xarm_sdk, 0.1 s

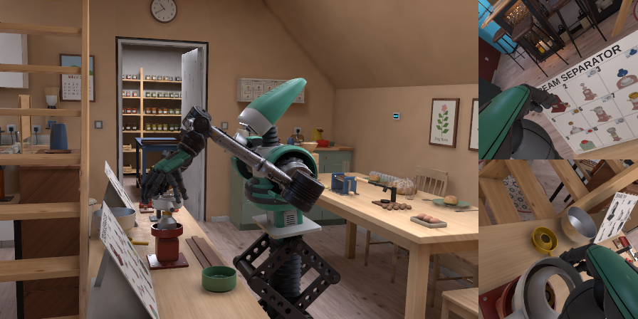R 443 12 245, 0 2 -100, 59 -81 -2, 96, tips 15 -14 122, 21 110 123, 4 108 124, -13 104 122, -28 102 104. L 489 392 329, 0 0 -100, -98 -20 0, 96, tips 15 12 123, 21 -106 124, 4 -106 125, -13 -107 122, -28 -104 102. Base. Camera 627 1655 598, -26 -96 -12, -96 26 2
right.set_servo_cartesian([443.0, 11.7, 244.8, -179.1, -0.6, 35.9])
right.set_gripper_position(850)
right.move_thumb(14.9, -14.3, 122.0)
right.move_index(21.4, 109.6, 122.7)
right.move_middle(4.1, 108.2, 124.5)
right.move_ring(-12.6, 103.7, 121.8)
right.move_little(-27.9, 101.8, 103.7)
left.set_servo_cartesian([489.4, 391.6, 329.2, 179.9, 0.0, -78.3])
left.set_gripper_position(850)
left.move_thumb(15.1, 12.0, 123.1)
left.move_index(21.1, -105.7, 124.2)
left.move_middle(4.0, -106.2, 125.3)
left.move_ring(-12.5, -106.9, 121.5)
left.move_little(-28.1, -104.4, 102.2)
base.move(0.0, 0.0, 0.0)

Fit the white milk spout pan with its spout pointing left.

right.set_servo_cartesian([445.1, 8.9, 236.5, -178.8, -0.9, 36.0])
right.set_gripper_position(825)
right.move_thumb(13.6, -0.2, 125.1)
right.move_index(20.5, 98.6, 126.7)
right.move_middle(4.0, 103.5, 124.9)
right.move_ring(-11.6, 100.0, 122.6)
right.move_little(-28.3, 102.6, 103.5)
left.set_servo_cartesian([489.7, 391.7, 328.8, 179.9, 0.0, -78.3])
base.move(0.1, 0.0, 0.0)
